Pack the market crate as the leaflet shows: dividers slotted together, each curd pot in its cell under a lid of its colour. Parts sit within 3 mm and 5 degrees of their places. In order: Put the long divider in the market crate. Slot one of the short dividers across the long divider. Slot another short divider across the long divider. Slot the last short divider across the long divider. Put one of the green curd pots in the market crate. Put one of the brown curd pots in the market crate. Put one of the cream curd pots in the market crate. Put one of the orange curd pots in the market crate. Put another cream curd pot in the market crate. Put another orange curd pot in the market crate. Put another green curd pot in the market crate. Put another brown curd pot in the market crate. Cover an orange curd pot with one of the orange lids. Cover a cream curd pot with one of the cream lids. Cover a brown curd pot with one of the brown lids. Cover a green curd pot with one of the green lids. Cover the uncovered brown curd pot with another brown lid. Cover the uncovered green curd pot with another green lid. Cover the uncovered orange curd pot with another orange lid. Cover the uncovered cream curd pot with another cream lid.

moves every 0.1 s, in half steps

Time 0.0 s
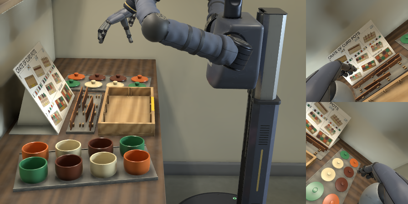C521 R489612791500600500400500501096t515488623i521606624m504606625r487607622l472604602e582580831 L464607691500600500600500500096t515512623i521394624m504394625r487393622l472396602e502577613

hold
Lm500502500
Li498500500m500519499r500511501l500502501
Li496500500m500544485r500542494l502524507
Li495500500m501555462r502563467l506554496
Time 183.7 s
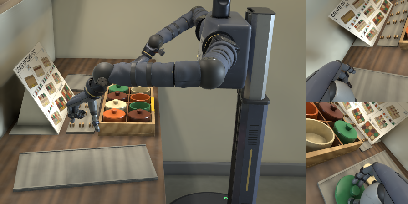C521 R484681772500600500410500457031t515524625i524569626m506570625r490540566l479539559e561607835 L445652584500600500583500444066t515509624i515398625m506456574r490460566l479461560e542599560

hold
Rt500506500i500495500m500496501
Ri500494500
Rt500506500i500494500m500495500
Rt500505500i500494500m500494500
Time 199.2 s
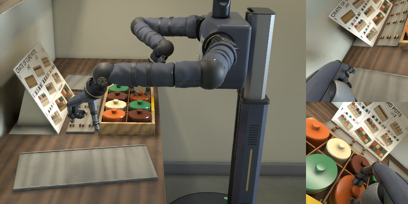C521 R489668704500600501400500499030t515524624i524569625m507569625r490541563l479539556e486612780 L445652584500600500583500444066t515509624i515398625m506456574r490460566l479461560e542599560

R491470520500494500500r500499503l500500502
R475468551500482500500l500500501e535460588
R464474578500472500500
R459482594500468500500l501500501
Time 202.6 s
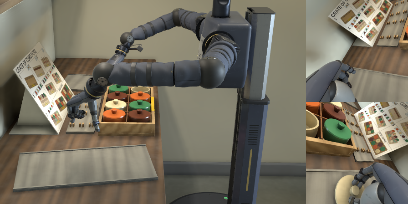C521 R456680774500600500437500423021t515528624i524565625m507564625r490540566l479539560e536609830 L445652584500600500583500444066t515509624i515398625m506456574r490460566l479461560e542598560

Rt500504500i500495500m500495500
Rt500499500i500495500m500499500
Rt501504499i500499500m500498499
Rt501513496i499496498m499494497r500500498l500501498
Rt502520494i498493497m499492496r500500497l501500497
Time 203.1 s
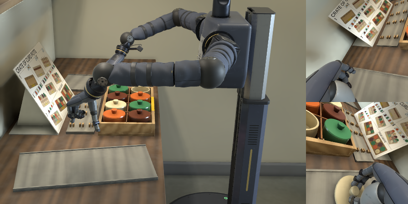C521 R456680774500600500437500423017t515530624i524562626m507562625r490540566l479539560e536609830 L445652584500600500583500444066t515509624i515398625m506456574r490460566l479461560e542598560

Rt501515496i499494498m499493498r500500497l501500497
R500492498m500493497r500500497l501501497
R502478498r500500497l501500497
R509454488i499493498r500500497l500500498
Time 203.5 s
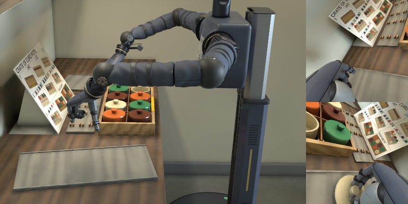C521 R456678774500600500437500423015t515531624i524562625m506562625r490540562l479540556e537609830 L445652584500600500583500444066t515509624i515398625m506456574r490460566l479461560e542598560

R519430475500498500500r500500497l500500498e510478507
R533424454500494500500t501516495i498492498m500492497r500500497l500500498
R548438435500492500500t501518494i498492497m499491496l500501498
R559460419500490498500t502520493i498491497r500501498l500501498
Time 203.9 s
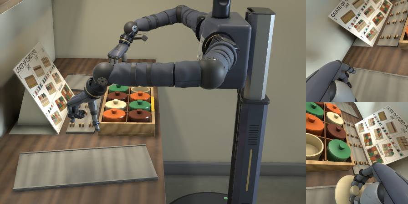C521 R463664764499600500439499420015t515531624i524561625m506561625r491540559l479540553e539605831 L445652584500600500583500444066t515509624i515398625m506456574r490460566l479461560e542599560

R563480413500490498500
R563490411500490500500l500501499
R565498410500490500500t502519494m500490496r499501499l500501499
R565502412500490500500e463494486
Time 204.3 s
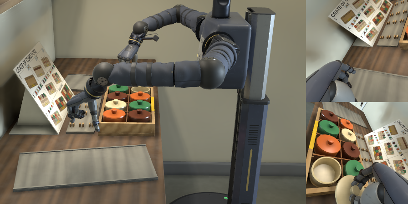C521 R477661745499600501445500416015t515532624i523562625m505561625r490541557l478541551e535605830 L445652584500600500583500444066t515509624i515398625m506456574r490460566l479461560e542599560

R561506415498490498500e455494483
R550508431498492498500r500502499e455498479
R535512454500494500500
R517510477
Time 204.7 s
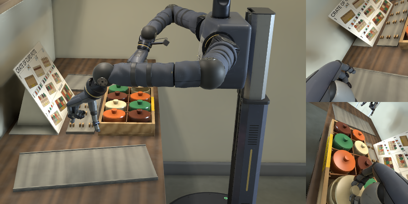C521 R488663730500600501451500413015t515532624i523562625m506561625r490543556l478542551e526604826 L445652584500600500583500444066t515509624i515398625m506456574r490460566l479461560e542599560

R506504492
hold
hold
hold
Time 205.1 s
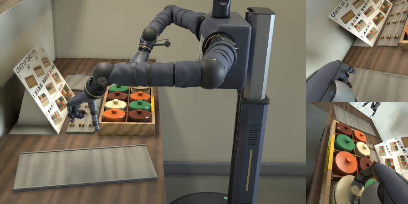C521 R488664729500600500451500413015t515532624i523562625m506561625r490543556l478541551e525604826 L445652584500600500583500444066t515509624i515398625m506456574r490460566l479461560e542599560

R500510500
R502518502
R502520502
R500518502
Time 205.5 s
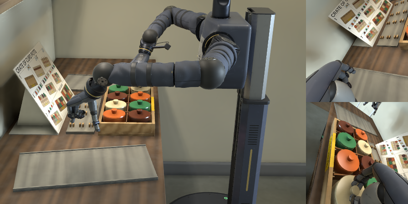C521 R489667730500600500451500413015t515532624i523562625m506561625r490543556l478541551e525606826 L445652584500600500583500444066t515509624i515398625m506456574r490460566l479461560e542599560

R500510500
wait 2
R500502500t501514495i499493497m500493497
Rt500505499i500498499m500498499
Rt500499500i500501500m500501500
Rt500498500i500502500m500502500
Rt500497500i500503500m500503500
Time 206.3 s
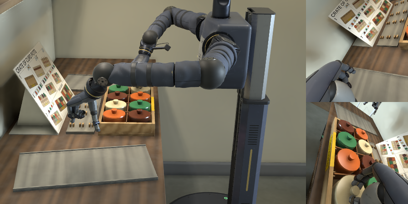C521 R488668730499600500451500413019t514529624i524563625m506563625r490543556l478541551e525606826 L445652584500600500583500444066t515509624i515398625m506456574r490460566l479461560e542599560

Rt500496500i500504500m500504500
Rt500495500i500506500m500506500r500498504l500500503
Rt501496500r500499503l500499503
Rt501497500r500498507l501498506
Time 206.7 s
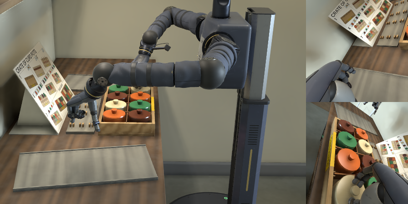C521 R488668730500600500451500413030t515524624i524569625m506569625r490541559l478541554e525606826 L445652584500600500583500444066t515509624i515398625m506456574r490460566l479461560e542599560

Rt501499500l500499503
R500498500m501500500r500500504l500500503
R500486500r500500502l500500502
R500468502r500500502
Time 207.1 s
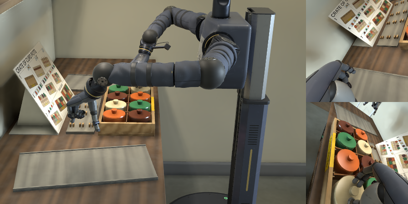C521 R488666730500600500451500413031t515524624i524570625m507569625r490541564l478540558e525606826 L445652584500600500583500444066t515509624i515398625m506456574r490460566l479461560e542599560

R495442514
R490424529l500500501
R483426553r500500501
R474440577
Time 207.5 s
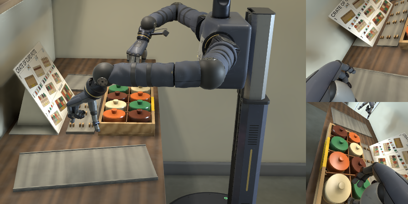C521 R485651738499600500451500413031t515524624i524570625m507569625r490540566l478540559e533602829 L445652584500600500583500444066t515509624i515398625m506456574r490460566l479461560e542599560

R469458592
R466474598l501499501
R467488596
R467496588
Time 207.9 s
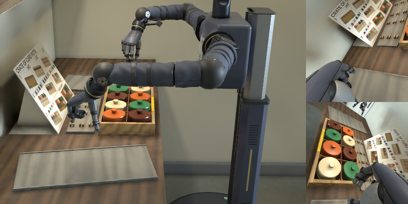C521 R478646759500600500451500413031t515524624i524570625m507569625r490540566l479539560e546603833 L445652584500600500583500444066t515509624i515398625m506456574r490460566l479461560e542599560

R476500565
R486500541
R493500518
hold
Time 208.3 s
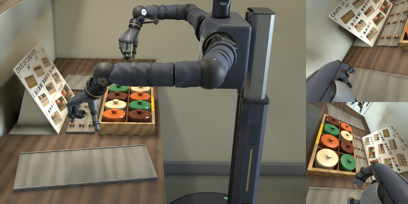C521 R475646767500600500451500413031t515524624i524570625m507569625r490540566l479539560e550603834 L445652584500600500583500444066t515509624i515398625m506456574r490460566l479461560e542599560

R500500500
hold
hold
hold
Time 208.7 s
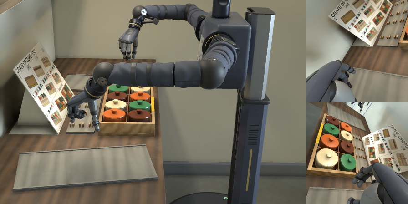C521 R475646767500600500451500413031t515524624i524570625m507569625r490540566l479539560e550603834 L445652584500600500583500444066t515509624i515398625m506456574r490460566l479461560e542599560

hold
hold
hold
hold
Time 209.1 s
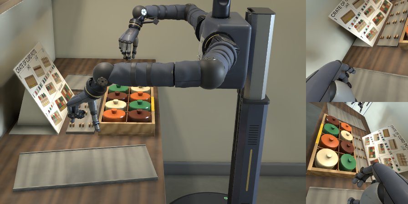C521 R475646767500600500451500413031t515524624i524570625m507569625r490540566l479539560e550603834 L445652584500600500583500444066t515509624i515398625m506456574r490460566l479461560e542599560

done
